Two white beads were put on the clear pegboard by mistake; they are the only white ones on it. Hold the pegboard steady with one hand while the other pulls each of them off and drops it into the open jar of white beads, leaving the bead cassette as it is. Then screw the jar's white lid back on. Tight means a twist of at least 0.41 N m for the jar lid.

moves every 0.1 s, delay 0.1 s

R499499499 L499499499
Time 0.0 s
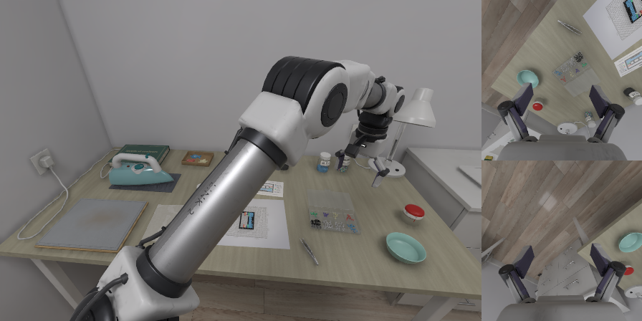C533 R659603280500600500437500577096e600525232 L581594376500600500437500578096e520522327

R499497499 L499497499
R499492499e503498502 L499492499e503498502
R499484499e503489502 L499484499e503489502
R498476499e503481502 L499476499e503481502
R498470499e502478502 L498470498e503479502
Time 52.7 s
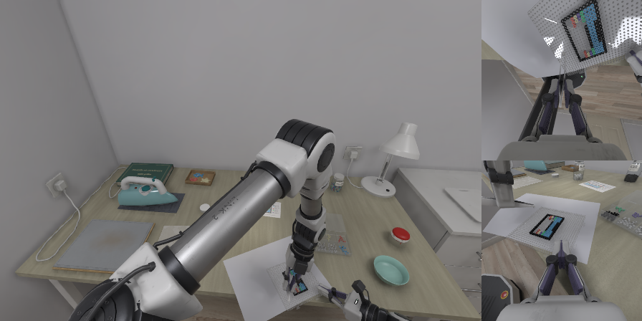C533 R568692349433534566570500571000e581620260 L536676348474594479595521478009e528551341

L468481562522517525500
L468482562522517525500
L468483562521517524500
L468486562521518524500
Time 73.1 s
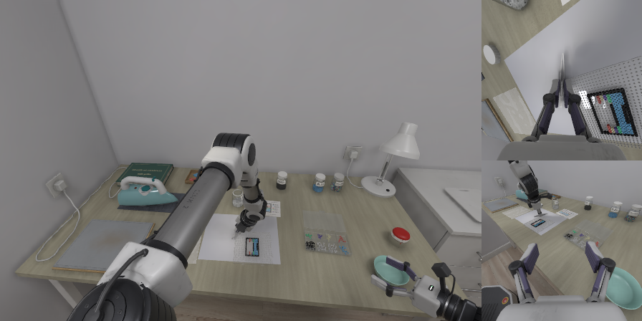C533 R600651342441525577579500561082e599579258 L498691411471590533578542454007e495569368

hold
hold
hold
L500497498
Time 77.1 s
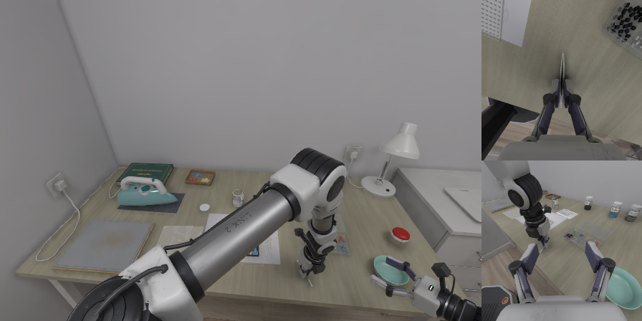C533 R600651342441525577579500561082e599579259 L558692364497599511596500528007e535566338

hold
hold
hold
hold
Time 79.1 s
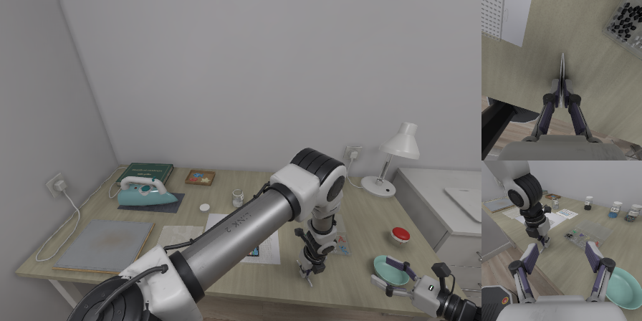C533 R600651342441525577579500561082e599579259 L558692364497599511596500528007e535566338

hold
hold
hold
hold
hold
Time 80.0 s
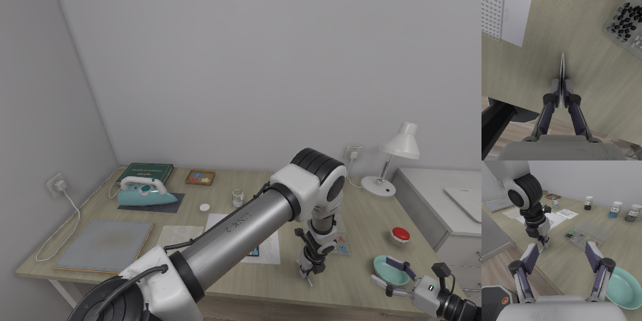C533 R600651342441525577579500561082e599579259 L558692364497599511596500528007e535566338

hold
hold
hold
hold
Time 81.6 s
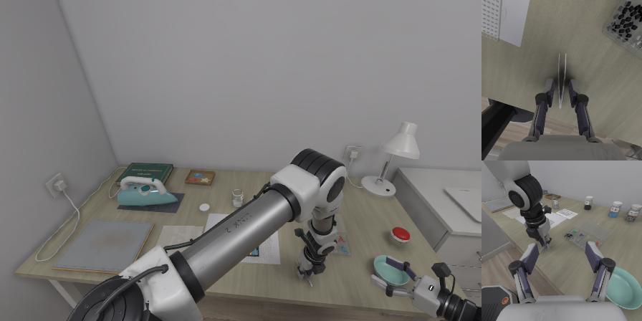C533 R600652342441525577579500561082e598579258 L558693364497599511596500528026e535566338

hold
hold
hold
hold
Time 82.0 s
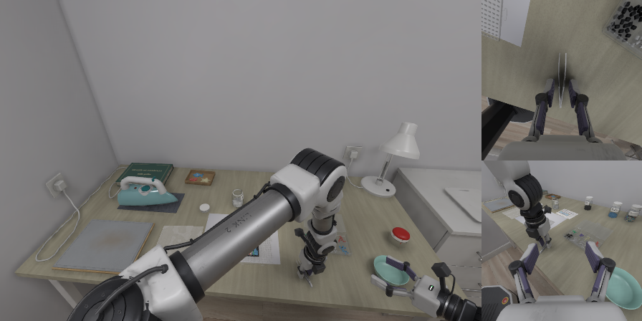C533 R600651342441525577579500561082e598579258 L558692364497599511596500528026e535566338

hold
L498499499
hold
hold
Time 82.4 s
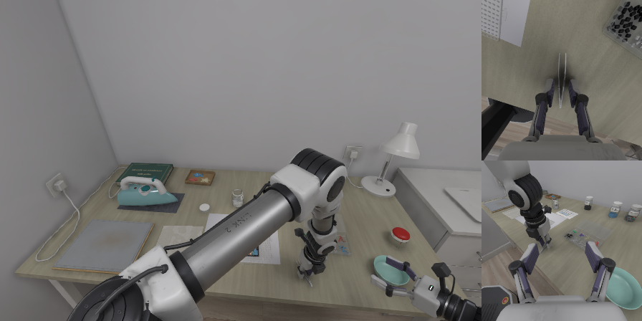C533 R600651342441525577579500561082e598579258 L558693364497599511596500528026e535566338

hold
hold
hold
L499491498
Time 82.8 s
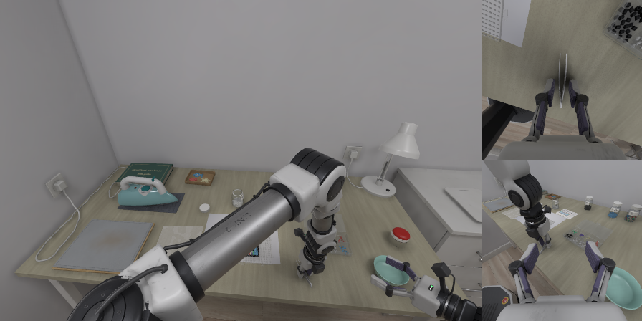C533 R600651342441525577579500561082e598579258 L558692364497599511596500528026e535566338

L499482498
L499475499
L497475501500498500540
L488475514500487497540
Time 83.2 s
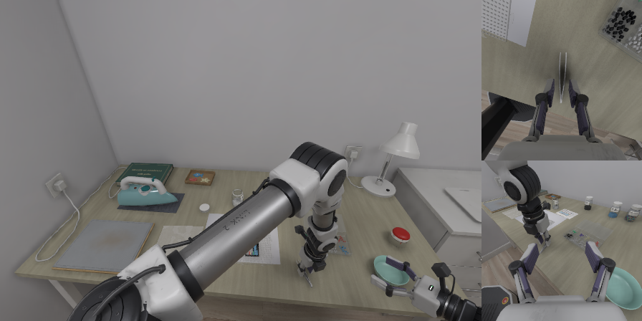C533 R600652342441525577579500561082e598579258 L557688364497599511596500528026e534561338

L479474529500474493540
L471474539501466491538
L469473542501463491500
L469473541501463491500
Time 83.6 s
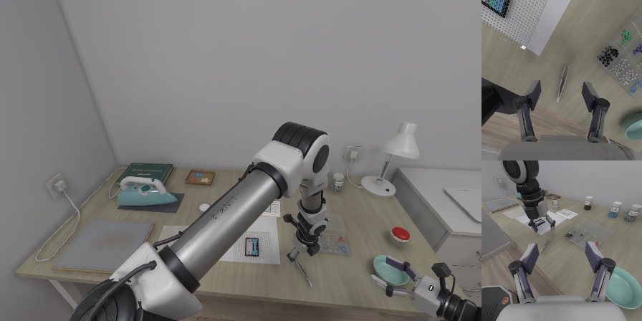C533 R600652342441525577579500561082e598579259 L551678373501599511585493552080e524552345

L469472542501463491500
L469473541501463491500
L469474541501464491500
L469475541501463491500
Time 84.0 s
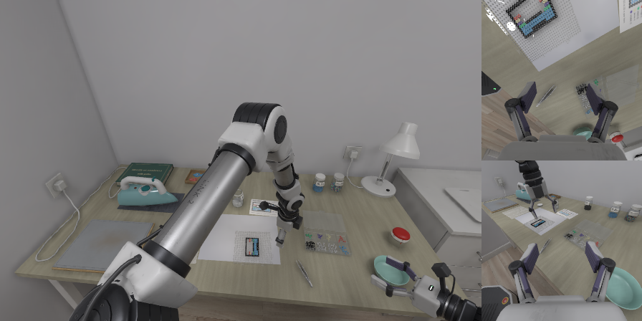C533 R600651342441525577579500561082e599579258 L540668389508599513551485585086e506546356

L469475542501463491500
L469476542501463491500
L470476542502463491500
L470478541501464492500
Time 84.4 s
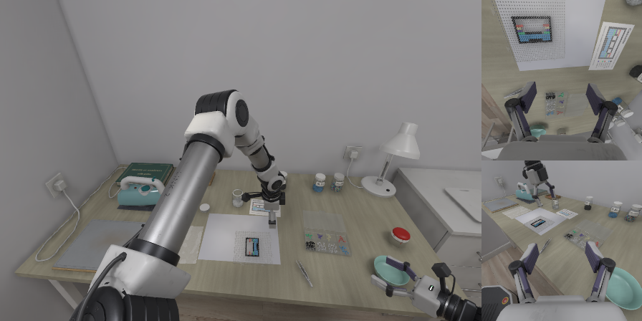C533 R600652342441525577579500561082e599579258 L529660405513597518504481598086e487543362

L470478542501463492500
L469479542501463491500
L468480542502463491500
L468481542502463491500
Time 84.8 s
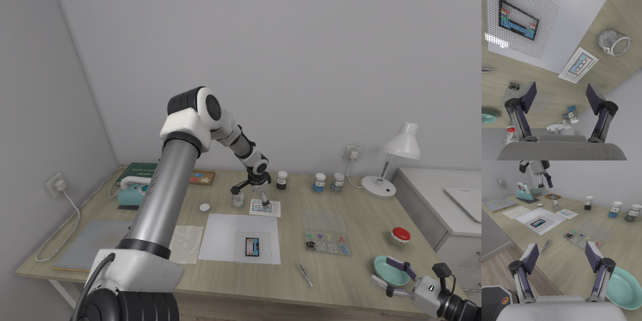C533 R600652342441525577579500561082e599579258 L518652420514596525457483589086e473543365

L469481542501463492500
L469481542501463491500
L469482541501463491500
L469482541502463491500
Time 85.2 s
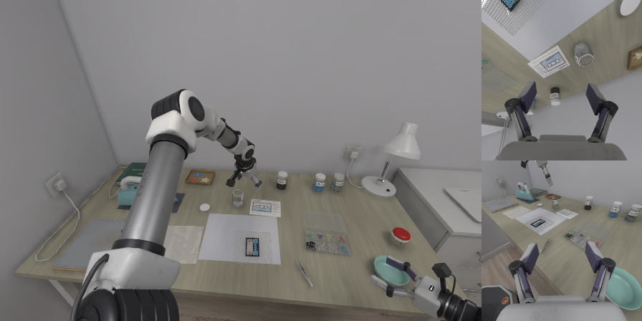C533 R600651342441525577579500561082e599579258 L507645437512594531420491559086e465546367

L470482539502465492500
L480487526501477495500
L491493511
hold
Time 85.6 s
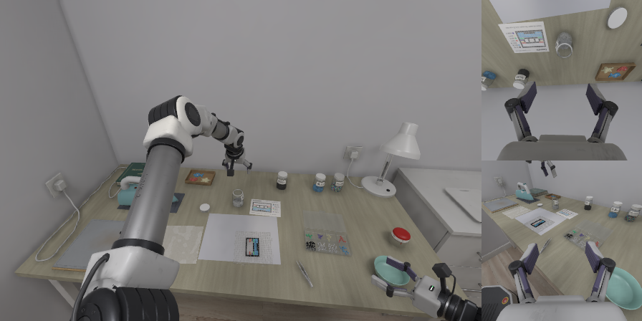C533 R601651342441525577579500561082e599579258 L497640451508593536402500521086e463549368

hold
hold
hold
hold
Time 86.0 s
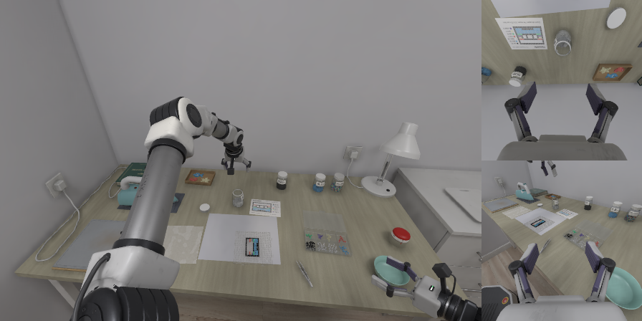C533 R600651342441525577579500561082e599579258 L496640452507593537402500519086e463550369

L500498497
hold
hold
hold
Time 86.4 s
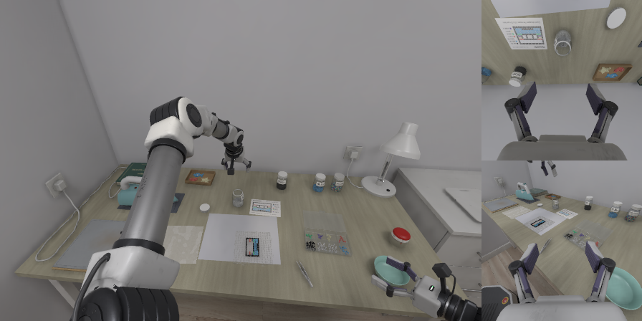C533 R601651342441525577579500561082e599579258 L496640451507593537402500519086e463549368

hold
hold
R500501498 L499500498
R500506498e500511500 L499505497e504509501
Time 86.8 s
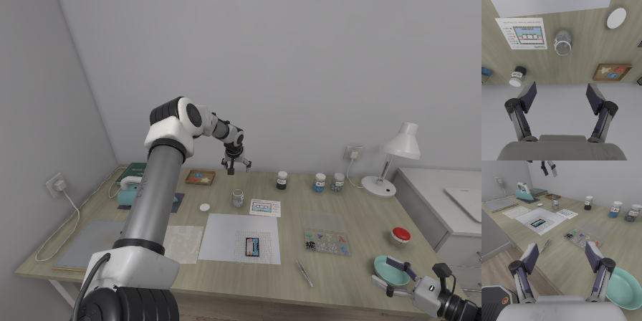C533 R601652342441525577579500561082e599579258 L496640451507593537402500519086e463549368

R500513498e500519500 L500512497e504517501
R499521499e500527500 L500521497e504525501
R499527499e500533500 L500527498e506530502
R499528499e500533500 L499528498e506530502
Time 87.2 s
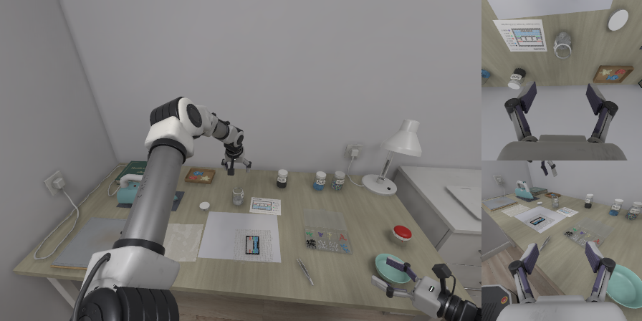C533 R601652342441525577579500561082e599580258 L496640451507593537402500519086e463550369

R500526498e500531500 L499525498e505528501
R500522498e500528500 L499521498e504526501
R500521498e500527500 L499520497e504526501
R499522498e500527500 L500521497e504526501
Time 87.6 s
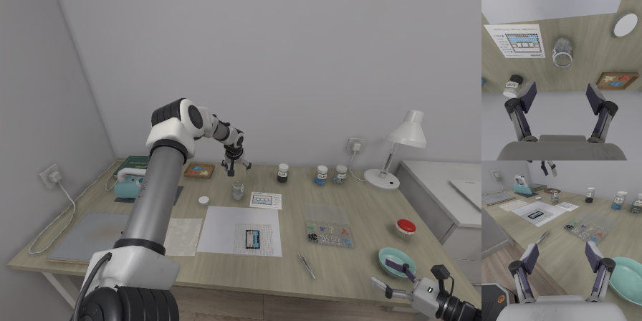C533 R601653342441525577579500561082e599581258 L496641451507593537402500519086e464550369

R499523498e500528500 L500523497e505527501
R499522499e500527500 L500522498e505526501
R500521499e500526500 L499520498e504525501
R500519499e500524500 L499518498e503524500
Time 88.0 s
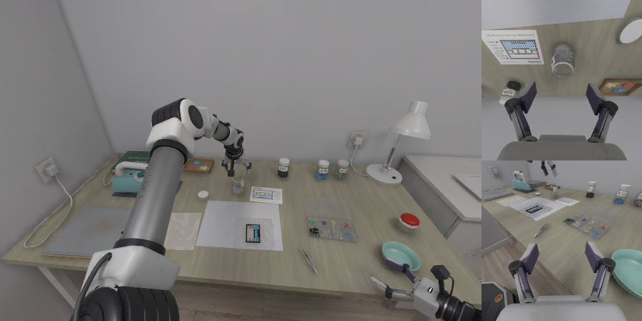C533 R601653342441525577579500561082e599581258 L496642451507593537402500519086e464551369

R500515498e500520500 L499513498e502522499
L500507498
hold
hold
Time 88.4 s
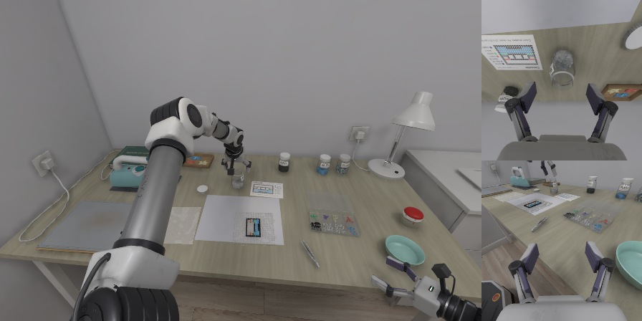C533 R601652342441525577580500561082e599580258 L496640451507593537402500519086e463550368

hold
hold
hold
hold
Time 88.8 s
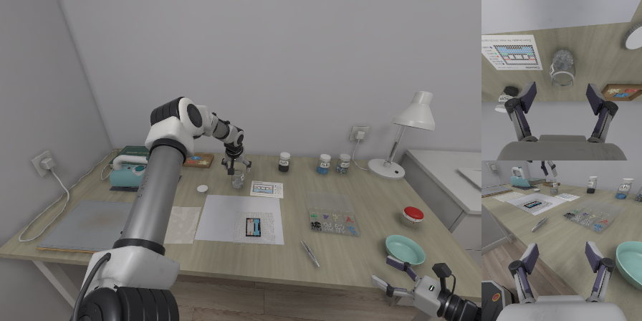C533 R601652342441525577579500561082e599580258 L496640452507593537402500519086e464550369

hold
hold
hold
hold
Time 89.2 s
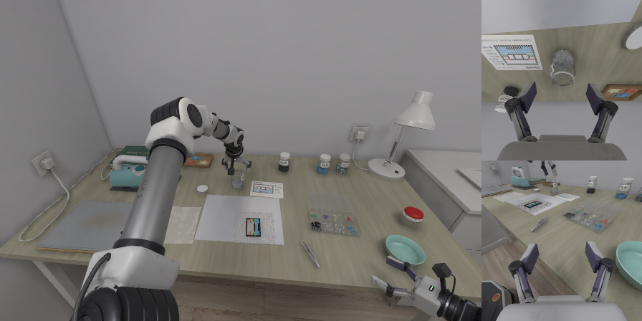C533 R601652342441525577579500561082e599580258 L496640452507593537402500519086e464550369

hold
hold
hold
hold
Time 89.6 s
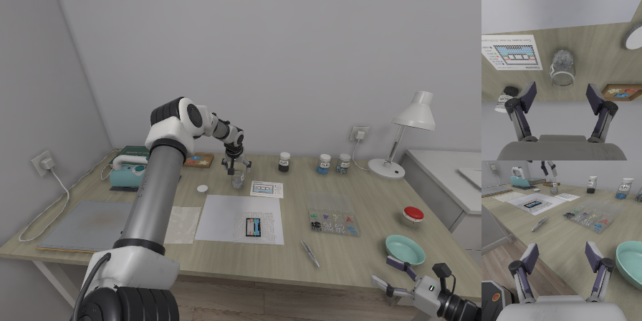C533 R601652342441525577579500561082e599580258 L496640452507593537402500519086e464550369

hold
hold
hold
hold
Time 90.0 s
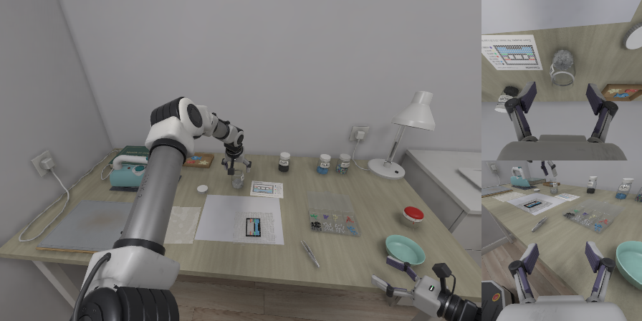C533 R601652342441525577579500561082e599580258 L496640452507593537402500519086e464550369

hold
hold
L500508501501499500490
L501519505
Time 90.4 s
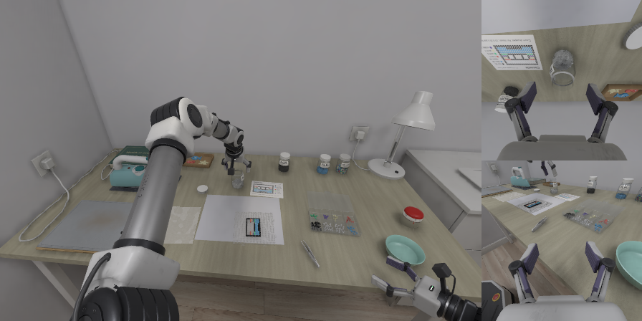C533 R601652342441525577579500561082e599580258 L496640452507593537402500519086e464550369

L501527508
L502526508
L501520506
L501513504
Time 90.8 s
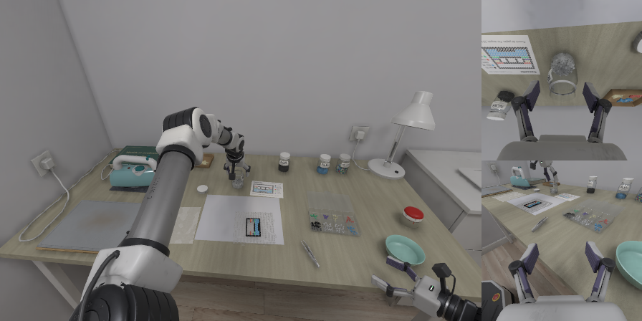C533 R601652342441525577579500561082e599580258 L497649455507593537402500518076e469557370

L500506501
R499499498
hold
L499498498500500500475
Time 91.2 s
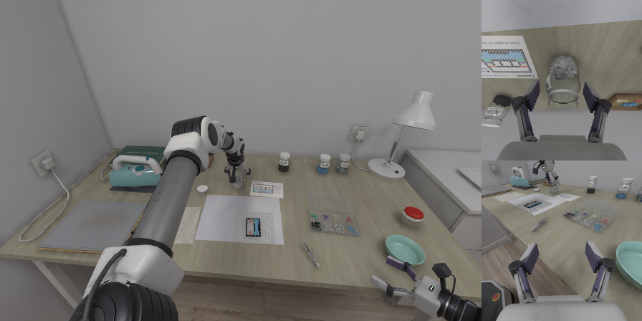C533 R601652342441525577579500561082e599580258 L497653456507593537402500518076e472561371

hold
hold
hold
hold
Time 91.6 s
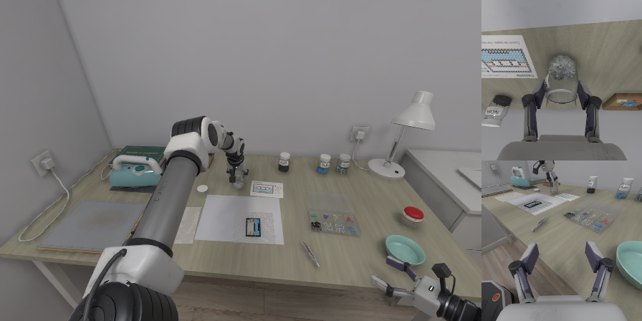C533 R601652342441525577579500561082e599580258 L497653456507593537402500518057e472561371

hold
L500498497500500500493
L500498497500500500504
hold
